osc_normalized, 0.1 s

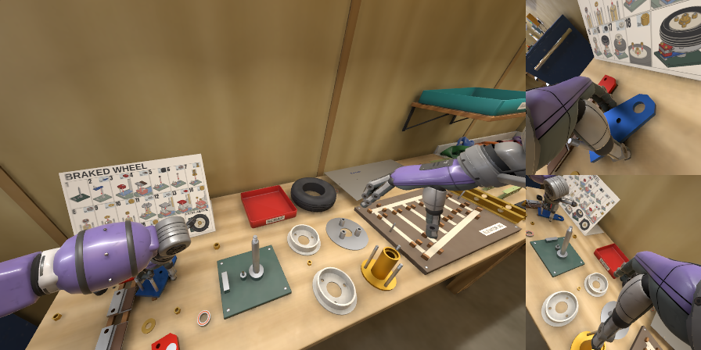R 424 -267 1106, 0 0 -100, 71 70 0, 96, tips 15 -12 123, 21 106 124, 4 106 125, -13 107 122. L 433 318 835, -7 -1 -100, -9 -100 1, 72, tips 15 -4 125, 24 -90 125, 7 -90 125, -10 -40 66. Base. Head 1 33. Camera 160 2 1372, 84 2 -54, 2 -100 0

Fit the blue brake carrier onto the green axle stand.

[0.000, 0.000, 0.000, 0.000, 0.000, 0.000, -1.00, 0.000, 0.000, 0.000, 0.000, 0.000, 0.000, 0.000, 0.000, 0.000, 0.000, 0.000, 0.000, 0.000, 0.000, 0.000, 0.000, 0.000, 0.000, -0.35, 0.000, 0.000, 0.000, 0.000, 0.000, 0.000, 0.000, 0.000, 0.000, 0.000, 0.000, 0.000, 0.000, 0.000, 0.000, 0.000, 0.000]
